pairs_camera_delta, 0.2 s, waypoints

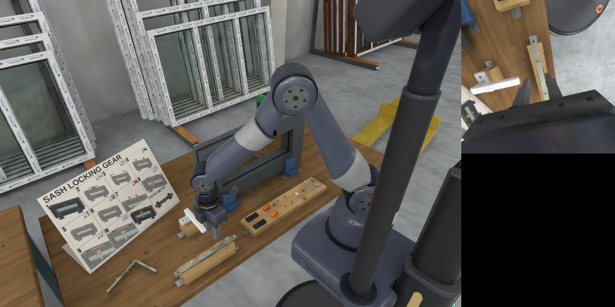R -56 247 968, 7 82 57, 65 40 -65, 32. Base. Camera 1629, -6 -82 -57

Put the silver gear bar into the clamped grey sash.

position x=-22 y=+14 z=-3 rotation rx=+0.4 ry=+2.6 rz=+2.3 | base forward=+0 left=+0 turn_left=+0.0
